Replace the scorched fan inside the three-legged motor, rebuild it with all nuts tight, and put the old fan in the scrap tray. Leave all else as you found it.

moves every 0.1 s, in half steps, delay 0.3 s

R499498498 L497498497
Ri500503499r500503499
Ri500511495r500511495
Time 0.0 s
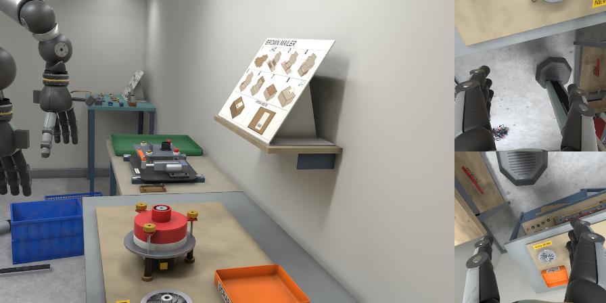C513 R406575438499600500497500600126t500425645i523574647m500574647r477574647e394472369 L402568521501600500503500400126t500576645i523426647m500426647r477426647e335466545

Ri500517491r500517491
Ri500519489r500519489
Ri500516489r500516489
Ri500512491r500512491
Ri500508493r500508493
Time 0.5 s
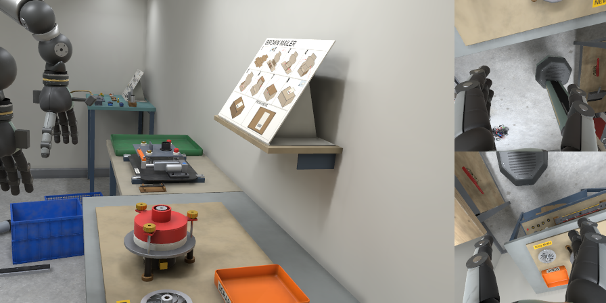C513 R406575438499600500497500600126t500425645i523589639m500574647r477589639e394472369 L402568521501600500503500400126t500576645i523426647m500426647r477426647e335466545

Ri500505496r500505496
hold
R497494497 L499492498
R497480497e501484502 L499480498e504482499
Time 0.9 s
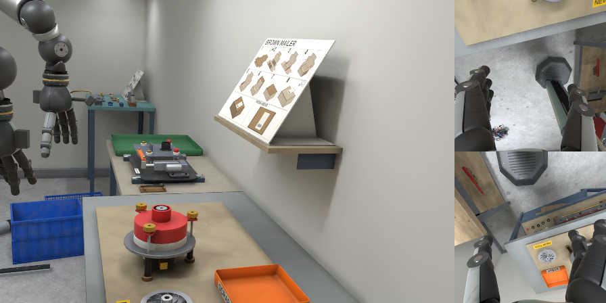C513 R406575438499600500497500600126t500424645i523602630m500574647r477602630e394472369 L402568521501600500503500400126t500576645i523426647m500426647r477426647e335466545

R497468497e501468502 L497466497e506466500
R497466497e503466503 L497464497e506464500
R497476497e503478503 L496476499e506476500
hold
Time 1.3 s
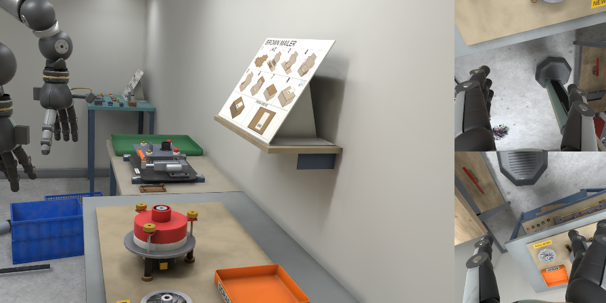C513 R406570438499600500497500600126t500424645i523603629m500574647r477603629e394468368 L403563521501600500503500400126t500576645i523426647m500426647r477426647e335462544

L499496498
L499498498
hold
hold
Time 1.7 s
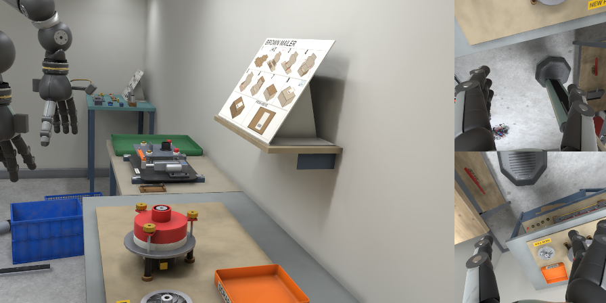C513 R406568438499600500497500600126t500424645i523603629m500574647r477603629e395465369 L402561521501600500503500400126t500576645i523426647m500426647r477426647e336459545

B500501500
B502505501
R498498499 B505512504
B509520506
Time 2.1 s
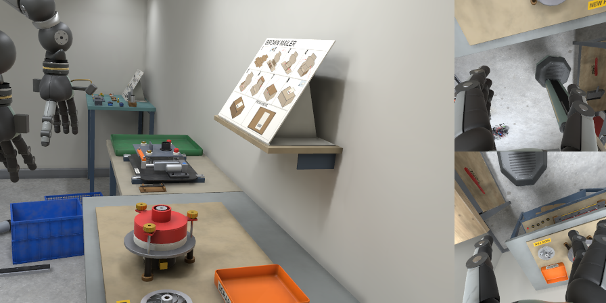C513 R406568438499600500497500600126t500424645i523603629m500574647r477603629e394465369 L402561521501600500503500400126t500576645i523426647m500426647r477426647e335459545

B512528508
B514535509
B516541511
B518545512
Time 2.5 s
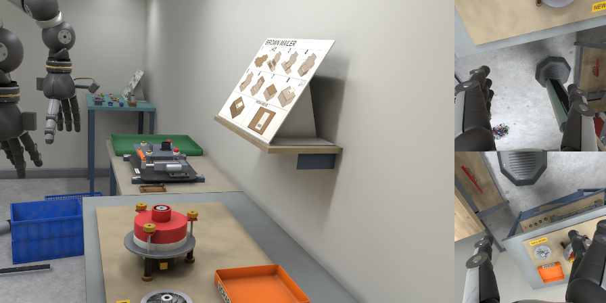C513 R409568449499600500495500600126t500424645i523603629m500574647r477603629e399465379 L404561533501600500505500400126t500576645i523426647m500426647r477426647e337459553

B521551514
B522554515
B523558516
B524559516
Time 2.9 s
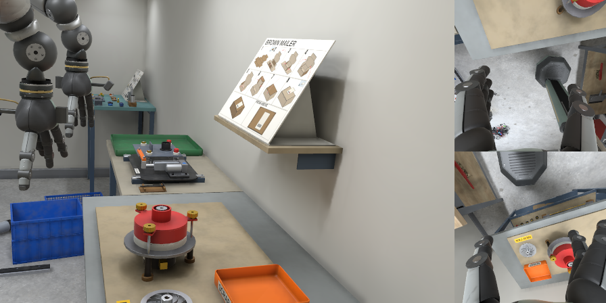C513 R415568471499600500492500600126t500424645i523603629m500574647r477603629e407465402 L407561554501600500508500400126t500576645i523426647m500426647r477426647e339459574

B525562517
B525563517
B524562517
B524560517
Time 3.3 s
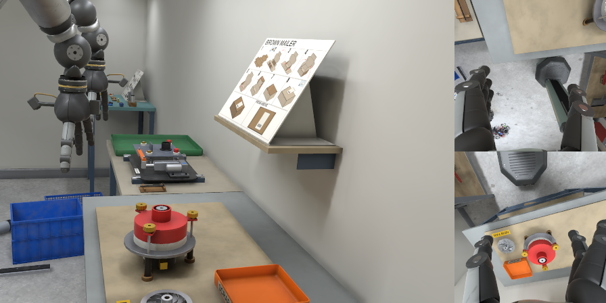C513 R422568504499600500487500599126t500424645i523603629m500574647r477603629e418465434 L410561586501600500513500401126t500576645i523426647m500426647r477426647e341459602

B524559516
B523556515
B521552514
B519547513
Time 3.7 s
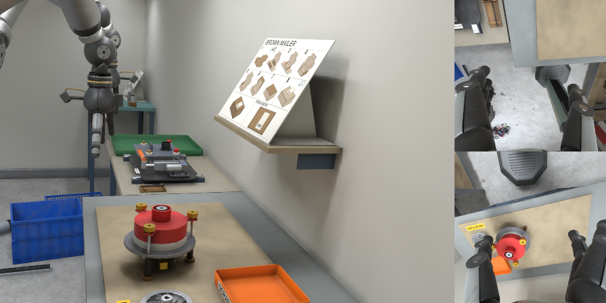C513 R427568536499600500482500598126t500424645i523603629m500574647r477603629e427465466 L411561618501600500518500402126t500576645i523426647m500426647r477426647e341459631

B517542512
B514535510
B512528508
B509522506
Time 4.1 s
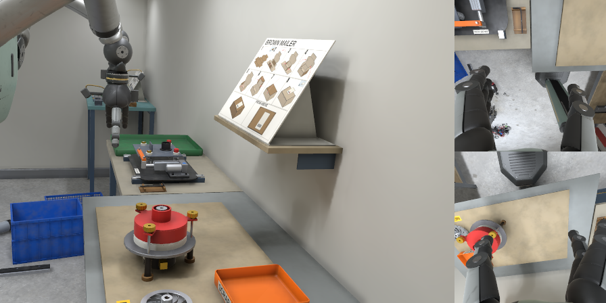C513 R430568565499600499477500597126t500424645i523603629m500574647r477603629e432465492 L411561647501600500522500403126t500576645i523426647m500426647r477426647e340459654

B506516504
B503508502
hold
hold
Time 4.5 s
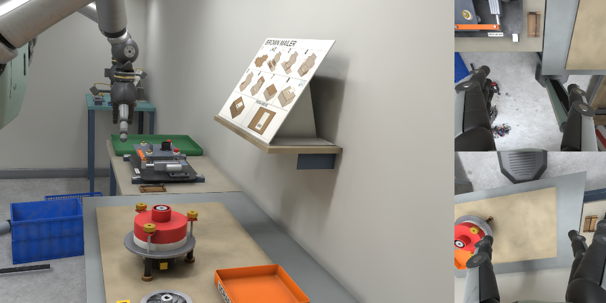C513 R431568575499600499476500597126t500424645i523603629m500574647r477603629e435465505 L410561656501600500524500403126t500576645i523426647m500426647r477426647e340459664

hold
hold
hold
hold
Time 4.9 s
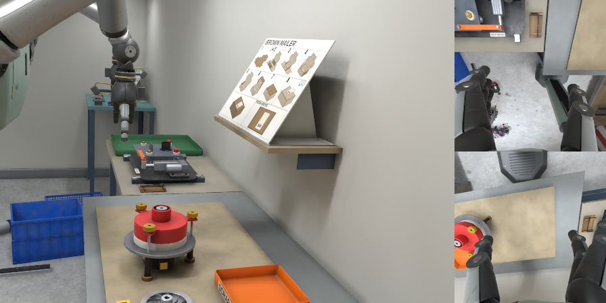C513 R431568575499600500476500597126t500424645i523603629m500574647r477603629e435465505 L410560656501600500524500403126t500576645i523426647m500426647r477426647e340459665

hold
hold
hold
R504504478501498498500t500502500m500498500
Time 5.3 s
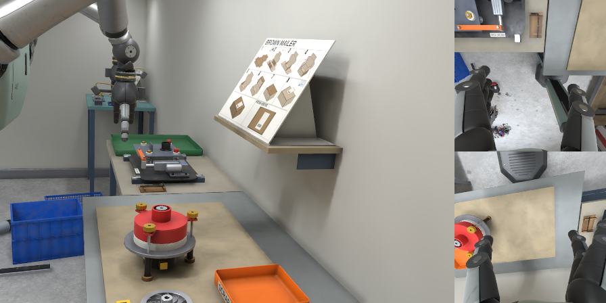C513 R431568576499600499476500597126t500424645i523603629m500574647r477603629e435465506 L410561657501600500524500403126t500576645i523426647m500426647r477426647e340459665

R514510458501496498500t500505500m500495500
R525516434501494498500t500508500m500492500
R532520415500492500500t500510500m500490500
R537526398500490500500t500510500m500490500e515506415
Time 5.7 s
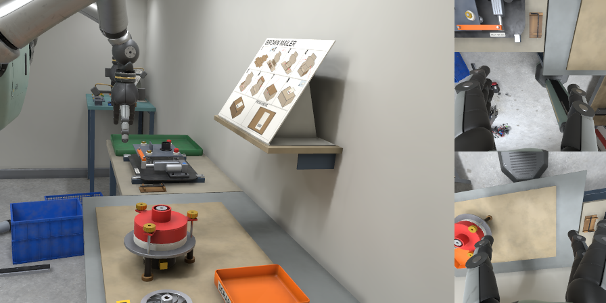C513 R433570570500600500474500597124t500428645i523603629m500570647r477603629e436465502 L410561657501600500524500403126t500576645i523426647m500426647r477426647e340459665

R542530387500488500500t500509500m500490500e511508408
R543530383500488500500t500507499m500489499e506512404
R543532383500490500500t500506499m500489499e502516405
R543532385500490500500t500506500m500489500e499522406
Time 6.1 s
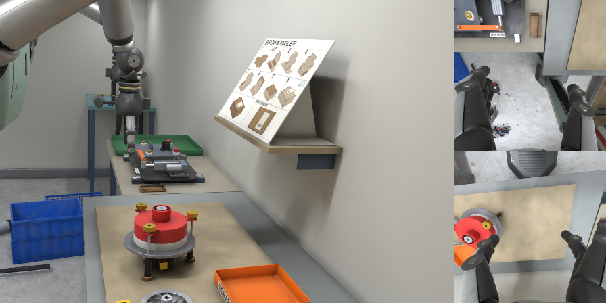C513 R441575551500600500467500594102t500438646i523603629m500559647r477603629e439467484 L410561657501600500524500403126t500576645i523426647m500426647r477426647e340459665

R544532388498488499500t500507500m500490500e504546395
R544534386498488499500t500508500m500489500e506576390
R545536384498488499500t500509500m500489500e496584387
R543538385498488499500t500509499m500488500
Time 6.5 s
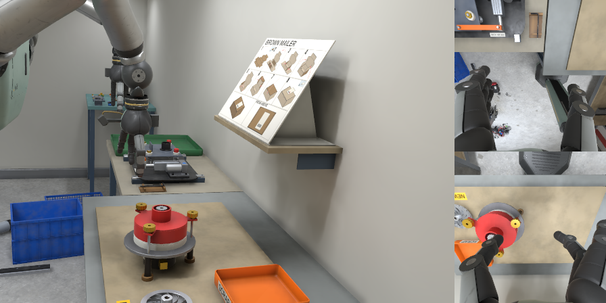C513 R451582526500600501459499591083t500445645i523603629m500545647r477603629e440473461 L410561657501600500524500403126t500576645i523426647m500426647r477426647e340459665

R541538391499490498500t500509499m500488500
R535536404499492498500t500509500m500490500e475544435
R527534425498492499500t500509500m500495500e481546449
R518532451500494500500t500510500m500497500
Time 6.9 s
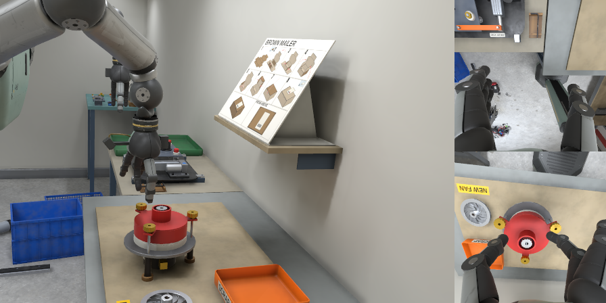C513 R462591501500600500452499588059t500455645i523603629m500532647r477603629e436488439 L410561656501600500524500403126t500576645i523426647m500426647r477426647e340459665

R511528474t500511500m500498500
R503516490m500499500
Rt500511498i500497502m500481495r500497502
Rt500501500i500500501m500499500r500500501
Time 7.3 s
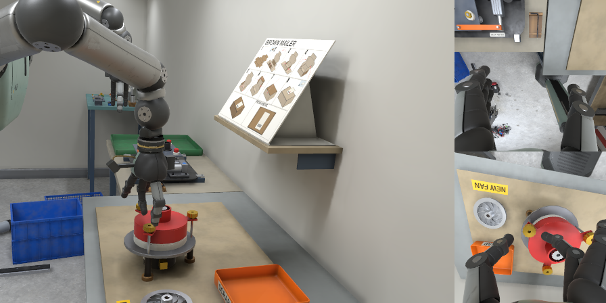C513 R466598490500600501448499585043t500465645i523603629m500526646r477603629e433496431 L410561656501600500524500403126t500576645i523426647m500426647r477426647e340460665

Rt500502500m500503501
R498498499t500501501i500502499r500502499
hold
Rm500502500
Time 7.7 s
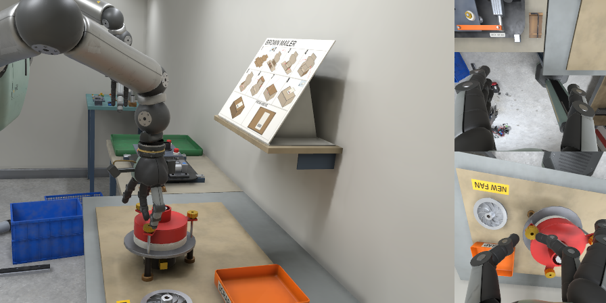C513 R466599490500600500448500586033t500471644i523602630m500522646r477602630e433496431 L410561657501600500524500403126t500576645i523426647m500426647r477426647e340460665

Rt500501500
hold
hold
R496498499
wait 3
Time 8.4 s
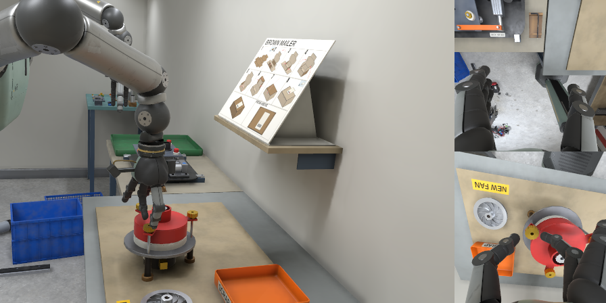C513 R466599490500600500448500586035t500473645i523603629m500525646r477603629e433496431 L410561656501600500524500403126t500576645i523426647m500426647r477426647e340460665

R497508503t500501500m500499500
R496518507t500509498i500498501m500488497r500498501
R496520505t500501500i500499500m500499500r500499500
R498514501t500507498i500499501m500490497r500499501e507514504
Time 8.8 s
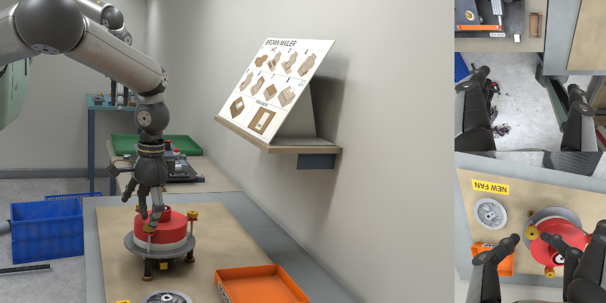C513 R466599490500600500448500586034t500473645i523603629m500525646r477603629e433496431 L410561656501600500524500403126t500576645i523426647m500426647r477426647e340460665

R498510499t500498501i500502499m500504502r500502499e506518502
R499506498e504514501
Rt500497501m500506502e502508501
Rm500503500
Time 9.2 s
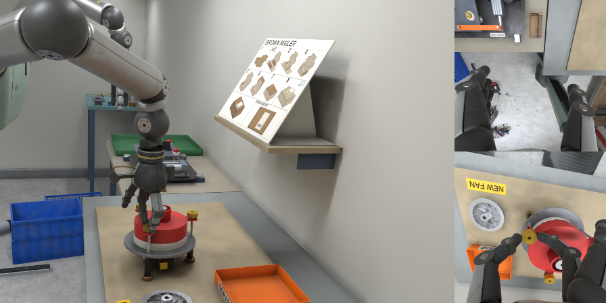C513 R466603491500600500448500586023t500477644i523602629m500518645r477602629e435499431 L410561657501600500524500403126t500576645i523426647m500426647r477426647e340459665

Rt500499500
hold
R498498499500498500500t500502500m500498500
Rt500505500m500495500
R498498499500496500500
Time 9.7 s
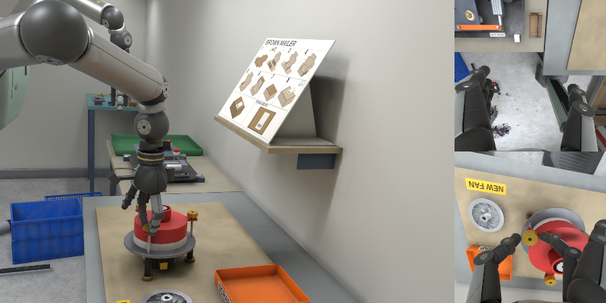C513 R466604491500600500448500586031t500475645i523602630m500524647r477602630e435500431 L410561656501600500524500403126t500576645i523426647m500426647r477426647e340459665

R498500499500494500500t500505500m500495500
R498500501500494500500t500500499m500495500
R498498501500492500500t500503499m500496499
R498498501500486500500t500510497i500498502m500486495r500498502
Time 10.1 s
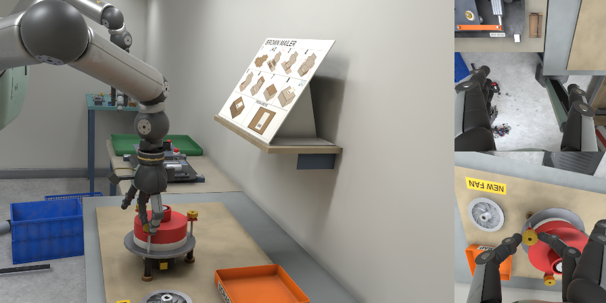C513 R466604490500600500446500584024t500478645i523602630m500520647r477602630e435500431 L410561656501600500524500403126t500576645i523426647m500426647r477426647e340459665

R498500499500468500500t500518494i500495504m500478490r500495504
R498500499500448500500t500520492i500492506m500475488r500492506
R498498499500424500500i500493505m500475488r500493505
R498498499500402500500i500494505r500494505
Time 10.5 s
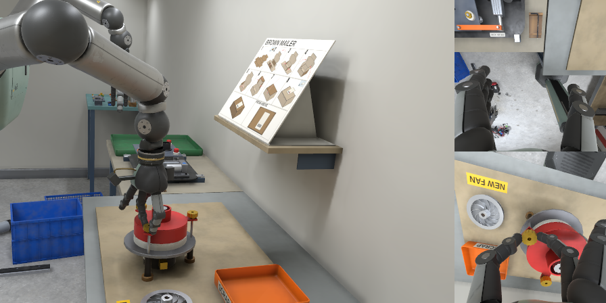C513 R466604491500600500435500576020t500479645i523600632m500517646r477600632e435500432 L410561656501600500524500403126t500576645i523426647m500426647r477426647e340459665

R496498501499392498500i500493504r500493504e501506498
R496498501499392498500i500493504r500493504
R496498501500390500500i500496502r500496502
R496498501499390502500e502486507
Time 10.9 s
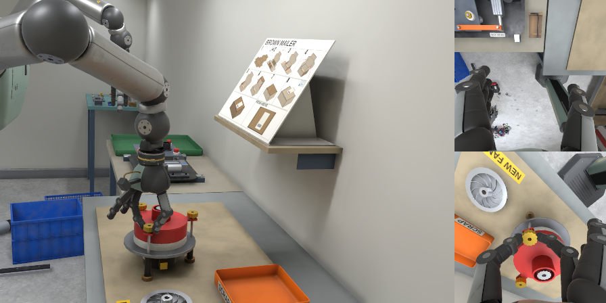C513 R466604490500600500402500518019t500479645i523593638m500517646r477593638e435500431 L410561656501600500524500403126t500576645i523426647m500426647r477426647e340459665

R496498501500390500500e501500502
R496498501498390499500
R496498499498388499500
R496498501500392500500
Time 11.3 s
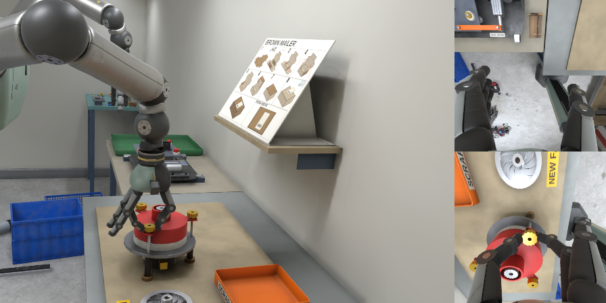C513 R466604490500600500420500440019t500480645i523584643m500517646r477584643e435499431 L410561656501600500524500403126t500576645i523426647m500426647r477426647e340460665

R494498500500390500500e501502502
R494498498500388500500e501506502
R494498498498392501500
R494498498498390499500
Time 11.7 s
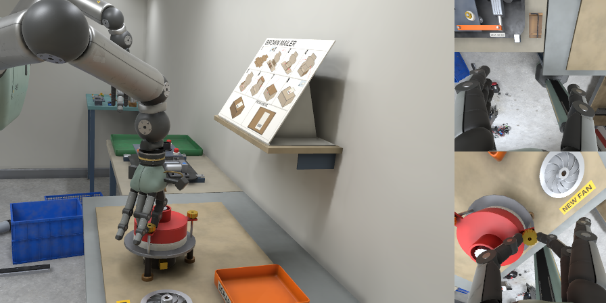C513 R467604490500600500480500402019t500480644i523584643m500517646r477584643e435499431 L410561656501600500524500403126t500576645i523426647m500426647r477426647e340459665

R494498498500390500500
R494498498499398502500
R494498498499434502500
hold
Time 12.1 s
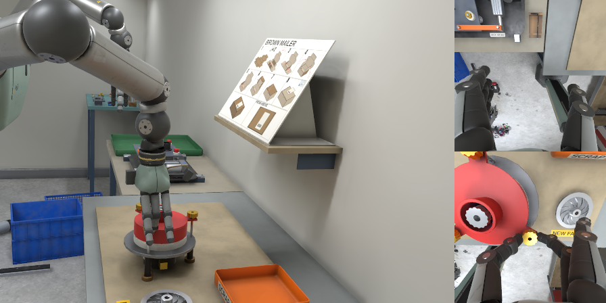C513 R467604491501600500559500419019t500480644i523584643m500517646r477584643e435499432 L410561657501600500524500403126t500576645i523426647m500426647r477426647e340460665

hold
hold
R495498496500504500500t500509497i500503499m500486495r500503499
R495498496500510500500t500499500i500501500m500499500r500501500
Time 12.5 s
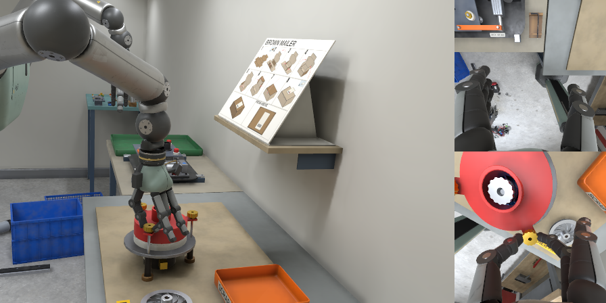C513 R467604491500600500585500448019t500480644i523584643m500517646r477584643e435498432 L410561657501600500524500403126t500576645i523426647m500426647r477426647e340460665

R497498497500522500500m500501500
R497498497500538500500t500499500i500498501r500498501
R497498497500570500500e503502503
R497500497500600500500t500499500i500499500m500501500r500499500
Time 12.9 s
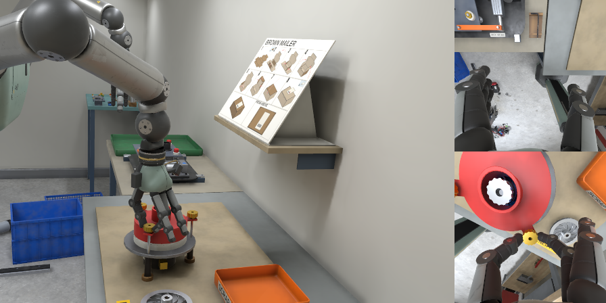C513 R466603491500600500581500441023t500479645i523585643m500519647r477585643e435498432 L410561657501600500524500403126t500576645i523426647m500426647r477426647e340460665

R498500499500612500500t500497500i500504498m500502500r500504498
R498500499500614500500
R498498499501616498500e501508498
R496498499501614498500i500506496r500506496
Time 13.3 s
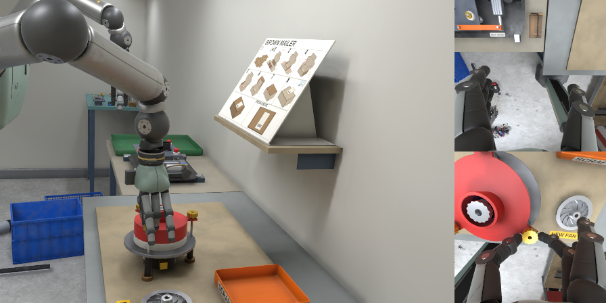C513 R466604490500600500528500404026t500477645i523584643m500521647r477584643e435500431 L410561656501600500524500403126t500576645i523426647m500426647r477426647e340459665

R496498499502614501500i500510493m500501500r500510493
R498498499502612501500i500508494r500508494e501508498
R498498499500614500500
R498498501500614500500i500504497r500504497
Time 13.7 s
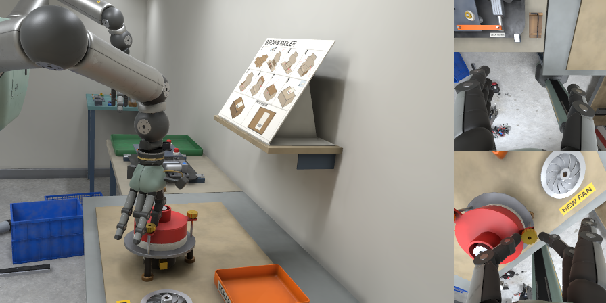C513 R466604490500600500446500416029t500475645i523591638m500522647r477591638e434503430 L410561656501600500524500403126t500576645i523426647m500426647r477426647e340459665

R498500501500614500500i500505496r500505496e502510499
R498500499501614498500i500504497r500504497
R498500499500614500500i500504497r500504497e503506503
R498498499502614501500i500504497r500504497
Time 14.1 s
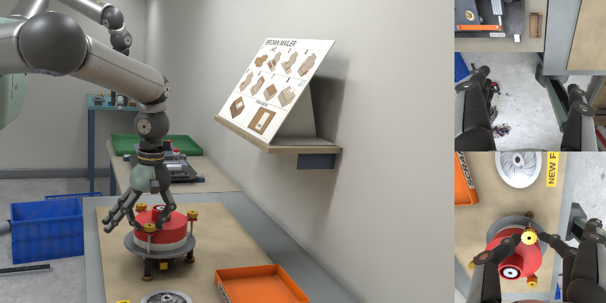C513 R466603491500600500400500497030t500475645i523596635m500523647r477596635e434505430 L410561657501600500524500403126t500576645i523426647m500426647r477426647e340459665

R498496499501614498500i500504496r500504496
R498498499500608500500i500504496r500504496e502502501
R498500499500568500500
R500498500500522500500
